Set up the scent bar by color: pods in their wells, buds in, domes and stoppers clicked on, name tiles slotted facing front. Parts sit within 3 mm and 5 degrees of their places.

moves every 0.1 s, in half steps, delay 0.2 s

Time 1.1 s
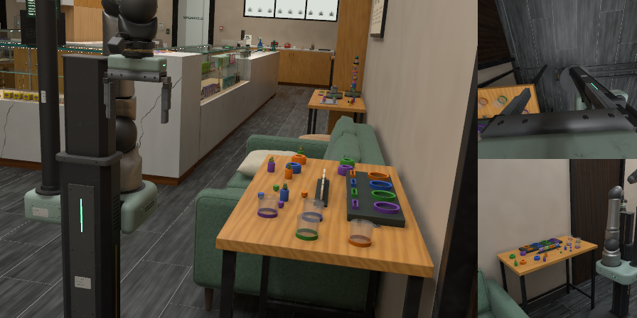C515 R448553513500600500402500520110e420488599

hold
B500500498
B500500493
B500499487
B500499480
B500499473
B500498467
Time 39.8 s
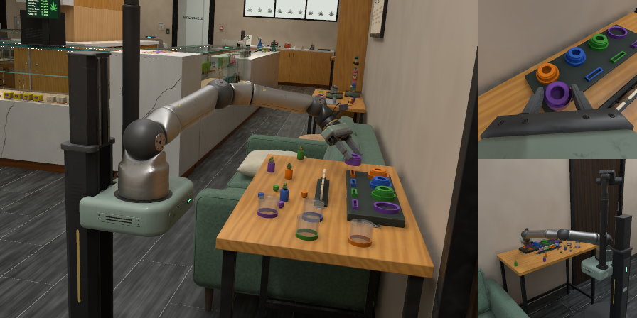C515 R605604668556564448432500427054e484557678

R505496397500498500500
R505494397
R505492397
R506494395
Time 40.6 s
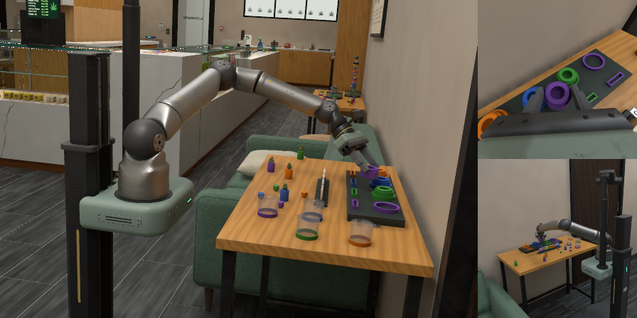C515 R607602622556564449433500426054e488540668

R506494395500498500500
R507496398
R506502402
R504512413
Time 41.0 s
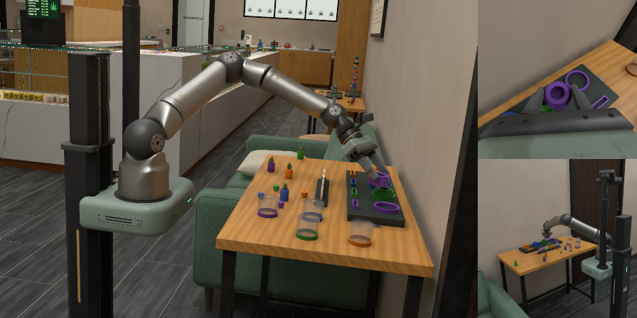C515 R608601599557564449433500426054e494533657

R502526448
R500534483
R500526500
R500510500
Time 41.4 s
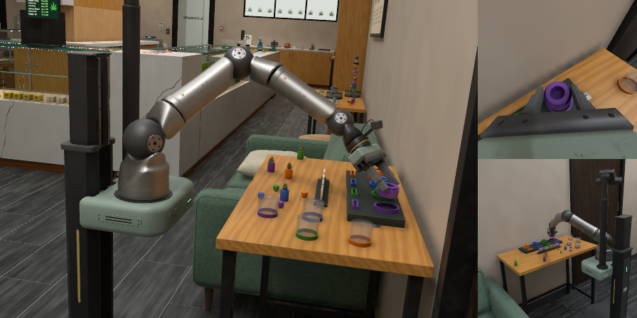C515 R609604581557565449433500425054e501529646

hold
hold
hold
hold
R500504500496500495500
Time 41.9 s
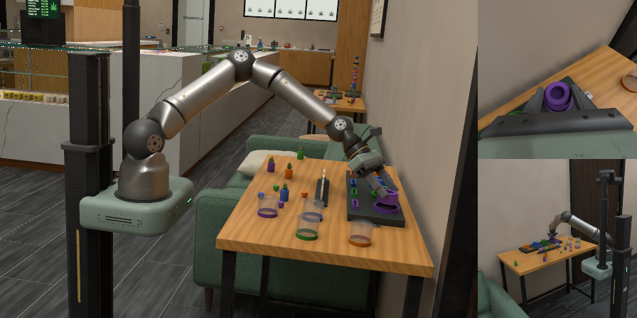C515 R609607581557564449433500425054e502531646

R500508500492500490500
R501516503494500491500
R499522502496500495500
R500524500
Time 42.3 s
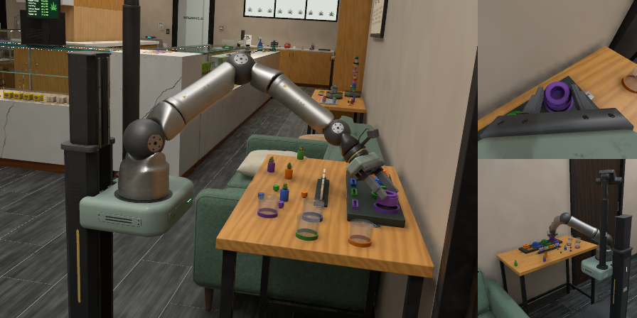C515 R609609581560560447433500425054e502535651

R500520500
R500512500
R500504500
hold
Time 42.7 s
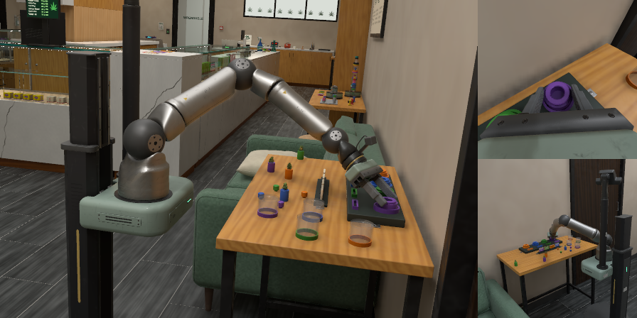C515 R609613581561559446433500425054e503538652

hold
R500502500500500500518
hold
hold
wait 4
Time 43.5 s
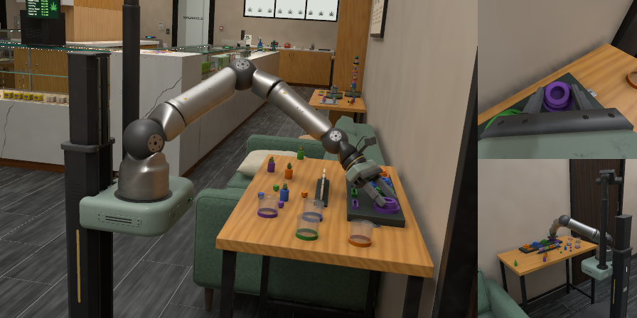C515 R609613581561559446433500425055e503538652

hold
R500490500
R499474502
R479462510503500502495
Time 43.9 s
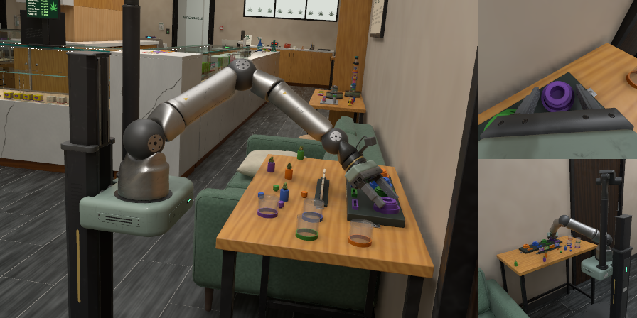C515 R609613581560559446433500425072e503538652

R445462520507500507500
R418470528509500511495
R406482535511502512500e429438507
R402488537513502513495e425444507
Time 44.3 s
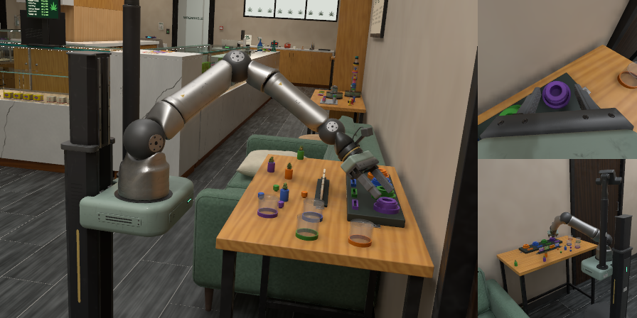C515 R601606584559563448433501425062e493526652

R399490538511502515500e423444503
R399490535511502515496e422446497
R400492536511502515500
R399492538513502513495
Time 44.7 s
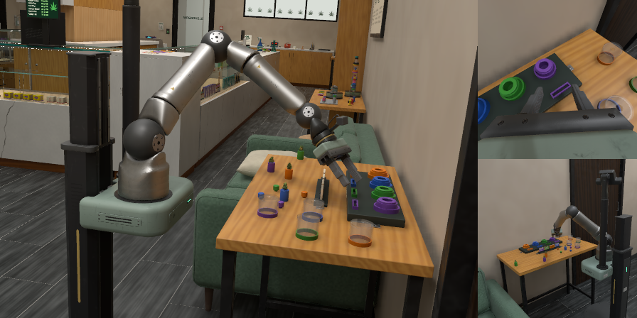C515 R579603592551572454433501426053e476513652

R399490538511502512500
R399490538510502514493
R400490536511502515500e414468480
R416500530511502512500e430476481
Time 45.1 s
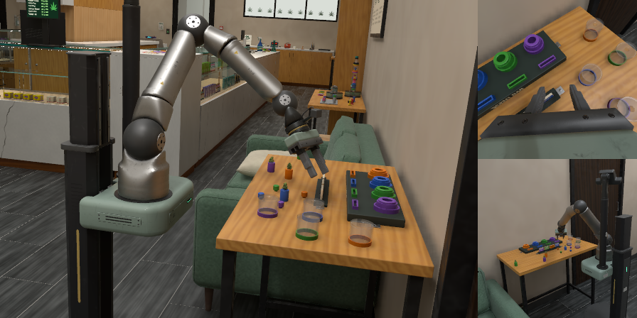C515 R560601600545580460432501427048e462506650

R441518523507500507500e462488491
R467526513504500505500
R485526504
R497518501
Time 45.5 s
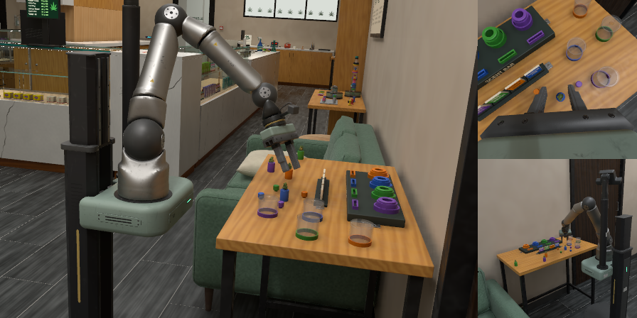C515 R541602607538586466432501427041e447500647

R500508500
R500502500
hold
hold
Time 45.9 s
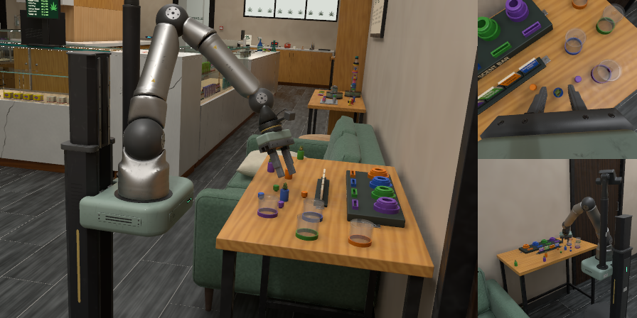C515 R540606607537587466432500427041e449501647

hold
R500514500
R502528501
R503542499
R500550500
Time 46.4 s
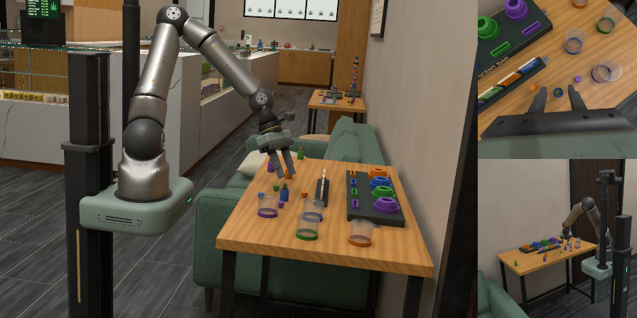C515 R540608607537587466432500427041e451502648

R500540500
R500526500
hold
hold
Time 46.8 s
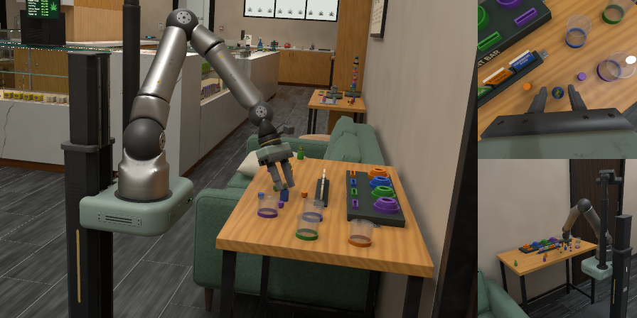C515 R541617607537587466432500427041e457504650

R499500502
hold
hold
hold
R500500500500500500479
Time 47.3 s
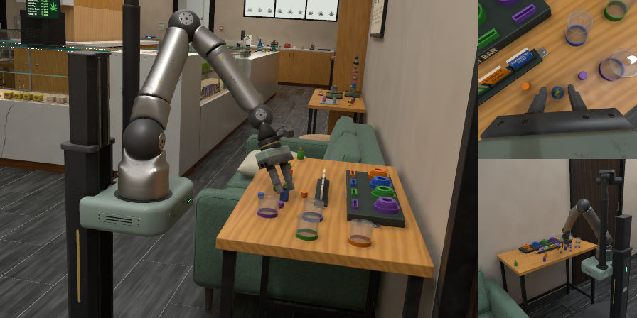C515 R540618607537587466432500427041e458504650

hold
hold
hold
R500490500500500500495
R503474499
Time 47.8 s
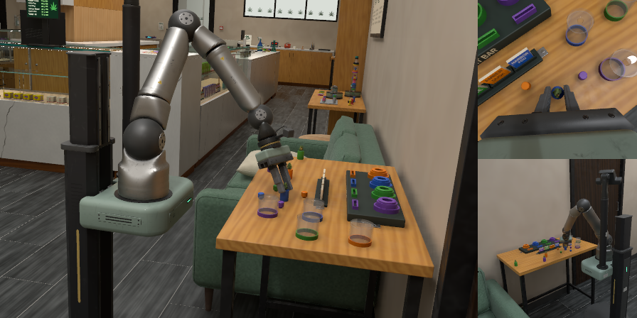C515 R540618607537587466432500427024e458504650

R512452503
R531434511
R554436520e498504506
R578456527
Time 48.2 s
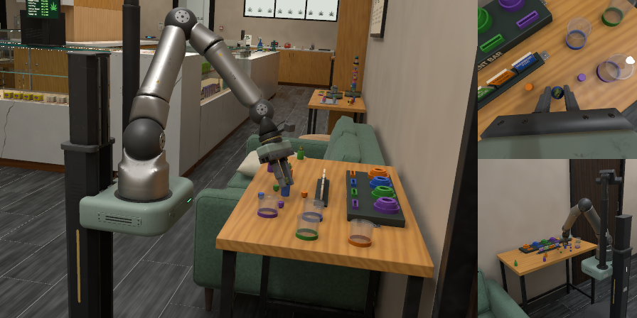C515 R542610608537587466432501427024e453502648

R591476533
R596484534
R597488535
R597490535
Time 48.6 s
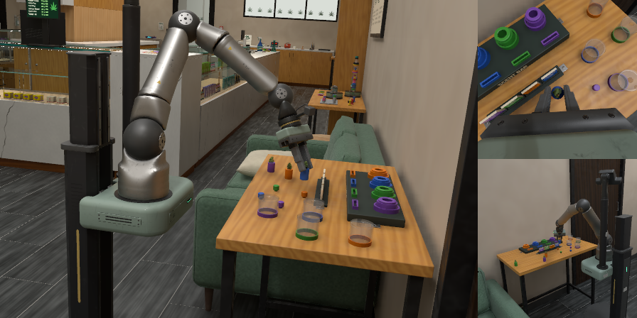C515 R557601613536587466432500427024e459505651

R594490536
R594488536500498500500
R596488534
R597488535
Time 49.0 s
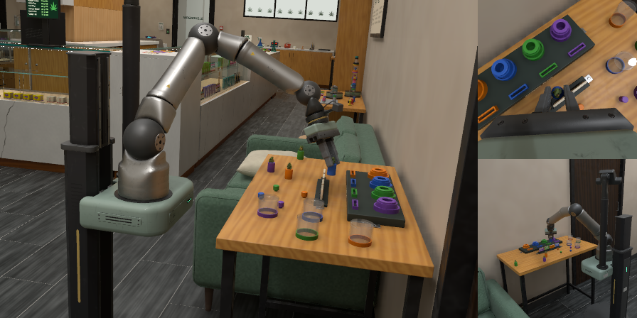C515 R581599622536587466432500427024e478517655

R597488535
R597488535
R593494534
R589502532
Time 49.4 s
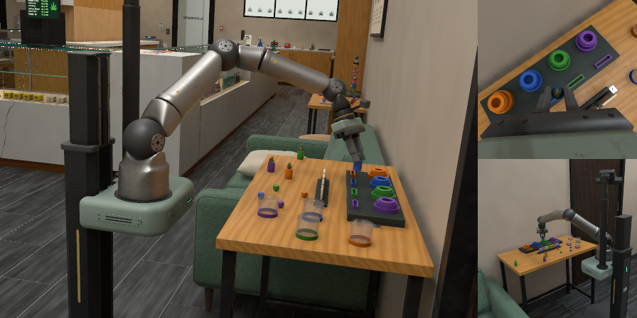C515 R603596629536587466432499427024e495529653

R568514525501498498500
R533528513
R507528505
R499516502
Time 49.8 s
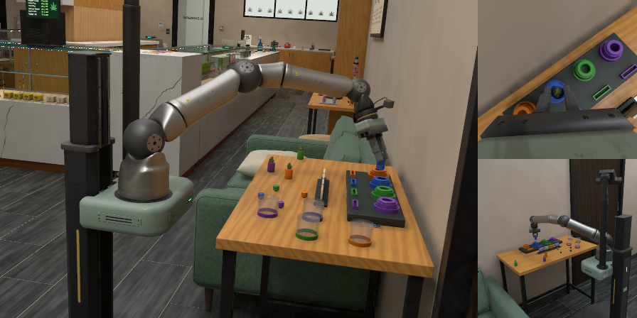C515 R618597635536587466432499427024e507541649

hold
R500500500
hold
hold
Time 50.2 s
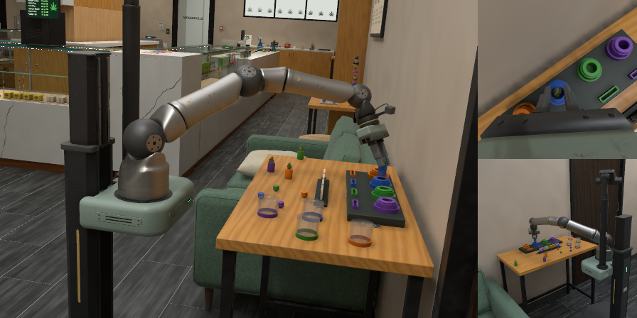C515 R619601635537587466432500426024e508543650

hold
R501510498
R503520499
R502522501
R500518500
R500518500
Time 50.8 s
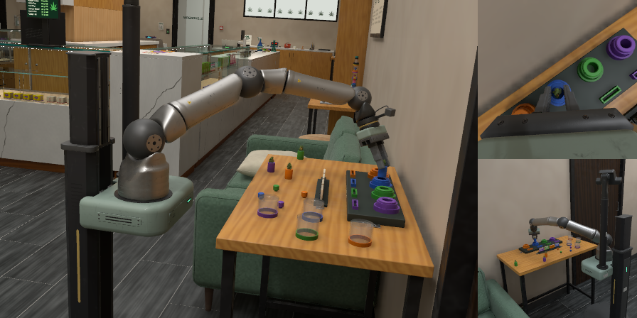C515 R620604635537587466432500426024e508544650

R500520500
R500518500
R500516500
hold
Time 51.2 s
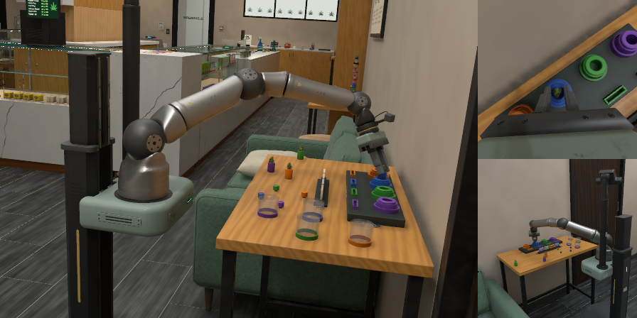C515 R620608635537587466432500426024e508546651

hold
R500502500500500500518
hold
hold
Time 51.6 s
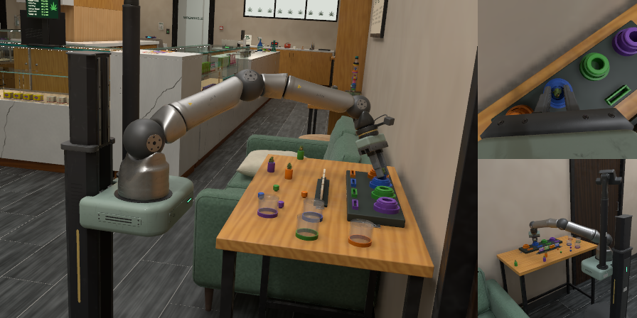C515 R620610635537587466432500426024e508546651

hold
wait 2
Re502490489
R500498500e500482483
R498484499e498486492
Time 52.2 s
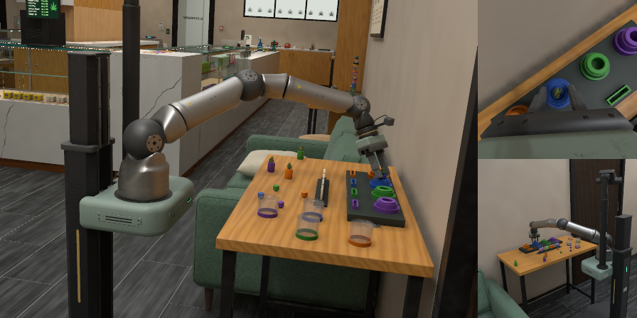C515 R620610635537587466432500426042e509545650

R493468503e488490507
R466462518498494499500e459470532
R433468531499490497500
R410478540498488496500
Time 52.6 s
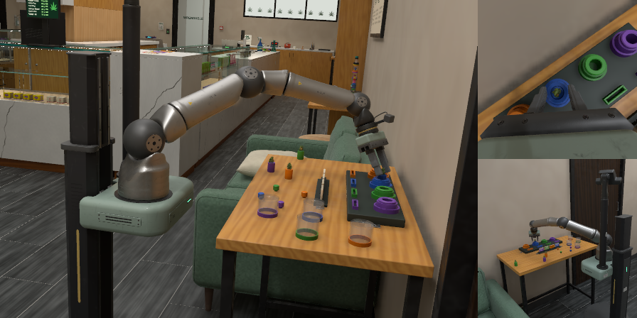C515 R618605636537587466433500426042e505541652

R404488541497486498500
R402494544497486498500
R401494542497488498500
R401496542498488499500
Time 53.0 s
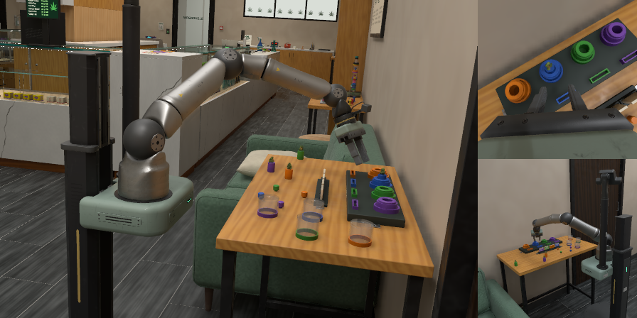C515 R601601643542585469440501420042e489529659

R402496544498486499500
R403494543497486498500
R402496544497486498500
R402496544498486499500
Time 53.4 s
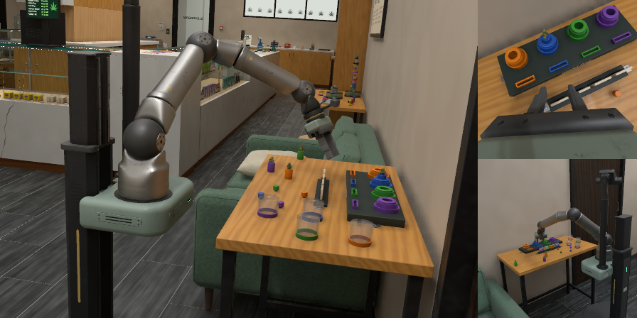C515 R577600654548584473450500414042e462517664

R403496543498488499500
R421508533499490497500
R444522525498492499500e458494498
R471528514e486500500
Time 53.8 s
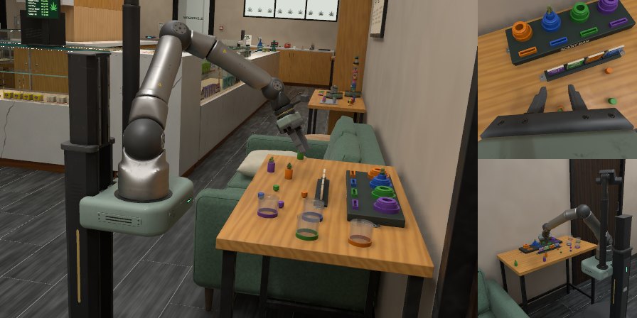C515 R558599663551583476458500409042e447512663

R489526505
R500518500500500500500
R501508498
hold
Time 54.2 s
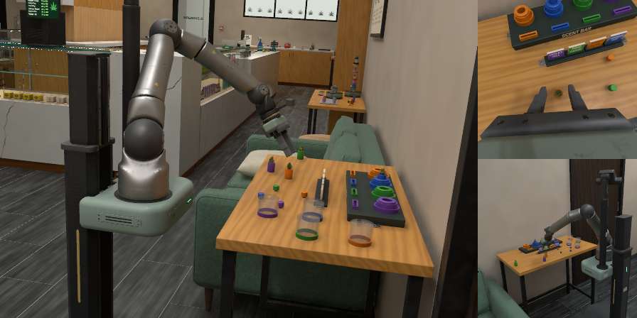C515 R550604666553582478461500408042e441512663

hold
R501514503
R501528503
R502542501
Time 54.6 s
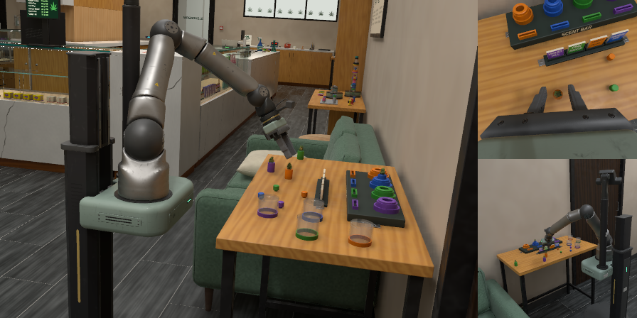C515 R550606666553582478461500408042e442513664

R501548498
R500542500
R500526500
R500512500
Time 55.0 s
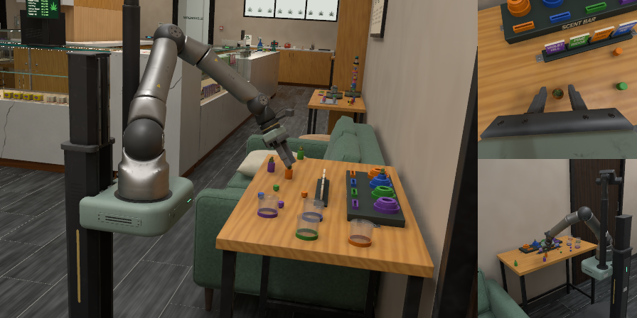C515 R550614666553582478461500408042e444516667

hold
hold
hold
R500500500500500500479
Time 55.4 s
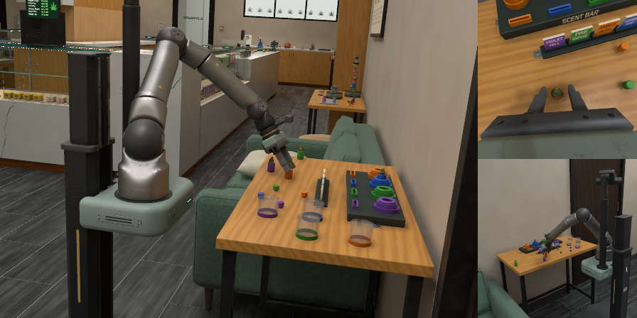C515 R550617666553582478461500408042e446517669

hold
hold
hold
R500490500500500500495
R500474500
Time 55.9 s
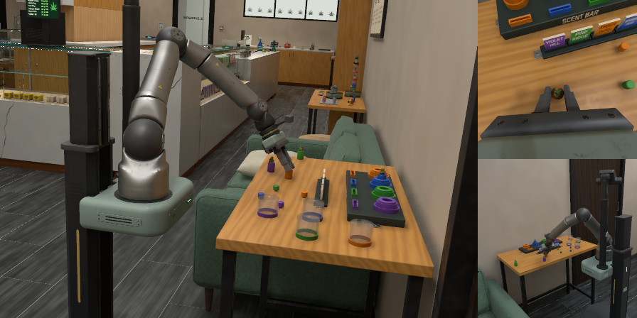C515 R550617666553582478461500408025e446517669

R517456500
R547442498500498500500
R574448495
R591466494500496500500
